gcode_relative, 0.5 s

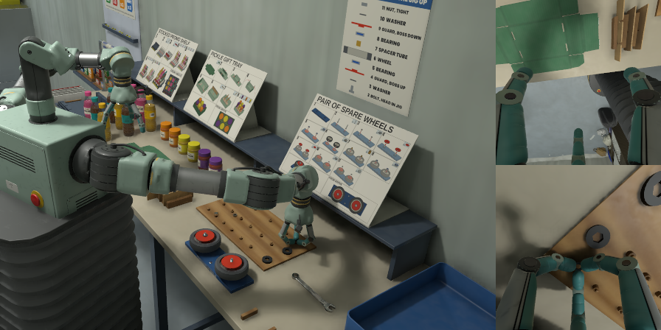R 505 -521 7, -1 0 -100, 6 100 0, 10, tips 0 -13 132, 11 6 132, -12 6 132. L 479 191 250, 0 0 -100, 0 -100 0, 142, tips 0 82 147, 71 -41 147, -71 -41 147. Base. Camera -640 -1026 923, 76 46 -46, 54 -84 4

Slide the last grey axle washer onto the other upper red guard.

T1 G91 G1 X-35.5 Y12.2 Z51.5 A0.0 B0.0 C0.0 S0.0
